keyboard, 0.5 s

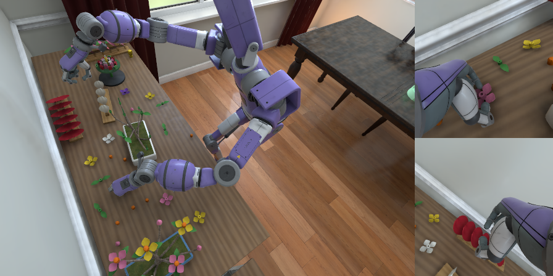R -448 629 661, -4 100 -3, -76 -5 -65, 9, tips 17 30 106, 17 65 108, 6 43 74, -10 40 66. L -268 916 336, -14 97 22, 88 2 47, 20, tips 16 -22 106, 17 -70 108, 6 -44 70, -10 -41 62. Base. Camera 923, 9 83 56, 99 -11 0

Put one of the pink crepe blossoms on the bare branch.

R> x1 L> d4 r109 w16 k1 e9 l1 x2 index 0 1 0
